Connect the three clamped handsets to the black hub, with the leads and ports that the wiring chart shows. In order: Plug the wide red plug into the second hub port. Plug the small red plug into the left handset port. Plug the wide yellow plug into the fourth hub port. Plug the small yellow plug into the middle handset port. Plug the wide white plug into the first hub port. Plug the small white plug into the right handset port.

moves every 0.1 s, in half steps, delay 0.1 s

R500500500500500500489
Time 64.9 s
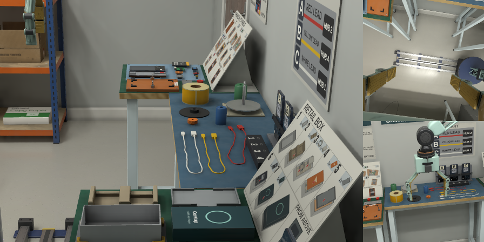C521 R384620752500600500507500400176e383478649

R519506496499504504500
R550514491499512512480
R581520485499520519500
R593524481499524523488
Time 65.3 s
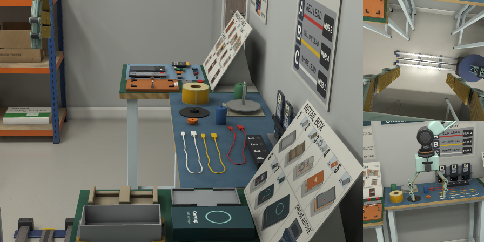C521 R394622750493600500498500400155e391478649

R600526478500524524500
R601526480502526526487
R600524481503526524500
R600526481504526522487
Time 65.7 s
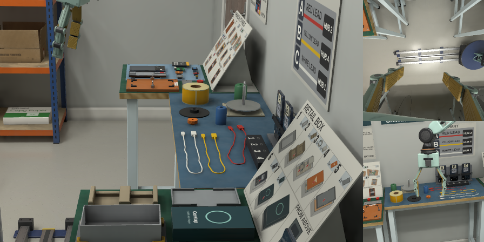C521 R416628746476597504479498402133e411481647

R598528480505526521500
R601526480505528521487
R600526481506528519500
R600528481509528518488
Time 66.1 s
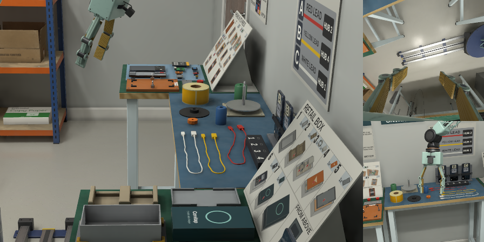C521 R437634742462592514460497408112e430485644

R598528480509528518500
R600528481510528517488
R602526482510528514500
R600526481510528514487
